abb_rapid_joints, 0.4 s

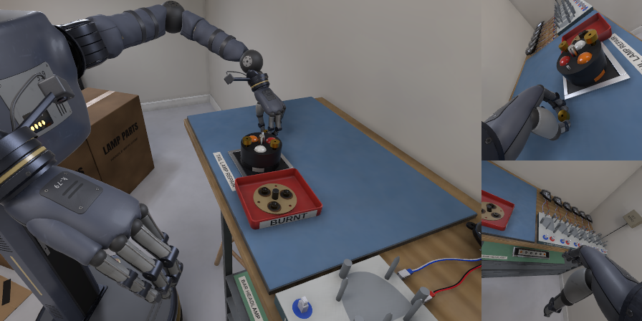R joints 68 70 -44 136 70 -95 58, 430 -262 208, 0 0 -100, 100 0 0, 96, tips 15 -12 123, 21 106 124, 4 106 125, -13 107 122, -28 104 102. L joints 104 70 -122 94 114 -37 -33, 543 358 37, 0 -1 -100, -74 67 -1, 16, tips 15 -31 124, 24 -61 125, 7 -63 125, -9 -40 60, -21 -39 55. Torso joints 692. Base. Camera 595 -431 497, -14 79 -59, 98 18 1
T_ROB_R: MoveAbsJ [68.3,69.6,-44.2,136.3,70.0,-95.0,58.0], vmax, fine, tool0;
T_ROB_R: g_MoveTo 96.0;
T_ROB_R: Set_thumb [15.0,-12.0,123.1];
T_ROB_R: Set_index [21.1,105.7,124.2];
T_ROB_R: Set_middle [4.0,106.3,125.3];
T_ROB_R: Set_ring [-12.5,106.7,121.6];
T_ROB_R: Set_little [-28.1,104.4,102.2];
T_ROB_L: MoveAbsJ [104.1,70.4,-122.3,94.2,114.1,-37.0,-32.9], vmax, fine, tool0;
T_ROB_L: g_MoveTo 16.0;
T_ROB_L: Set_thumb [15.3,-31.0,123.9];
T_ROB_L: Set_index [24.1,-61.1,125.4];
T_ROB_L: Set_middle [6.6,-62.9,125.0];
T_ROB_L: Set_ring [-9.4,-40.3,60.4];
T_ROB_L: Set_little [-20.8,-39.3,54.8];
Set_torso [692.4];
Set_base [0.0,0.0,0.0];

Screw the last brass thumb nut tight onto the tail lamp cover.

T_ROB_R: MoveAbsJ [68.3,69.7,-44.2,136.3,70.1,-95.0,58.0], vmax, fine, tool0;
T_ROB_L: MoveAbsJ [105.6,70.9,-122.1,94.9,112.9,-38.4,-30.8], vmax, fine, tool0;
T_ROB_L: g_MoveTo 1.5;
T_ROB_L: Set_thumb [17.0,-47.3,118.6];
T_ROB_L: Set_index [22.8,-52.8,122.7];
T_ROB_L: Set_middle [6.2,-55.0,122.1];
T_ROB_L: Set_ring [-10.0,-40.8,57.7];
T_ROB_L: Set_little [-20.7,-39.8,53.0];
Set_base [0.0,-0.1,0.0];
